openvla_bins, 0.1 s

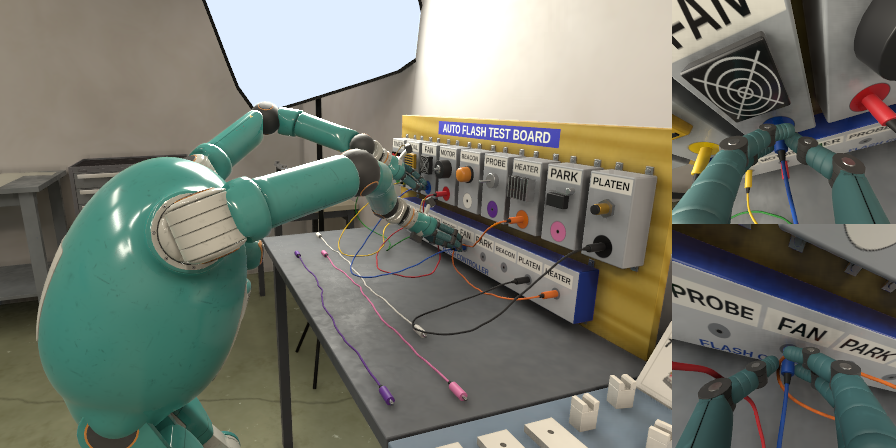R 322 57 1277, 84 46 29, 39 -14 -91, 10, tips 0 -14 144, 12 8 144, -12 18 147. L 259 -118 1430, 79 43 44, 13 57 -81, 0, tips 0 10 143, 12 3 142, -12 -18 147. Base. Camera 462, -2 -97 -25

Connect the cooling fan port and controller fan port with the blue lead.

124 127 128 128 128 128 56 128 128 128 128 131 128 128 128 128 124 127 127 128 128 128 29 128 131 128 128 122 129 128 126 128 128 128 128
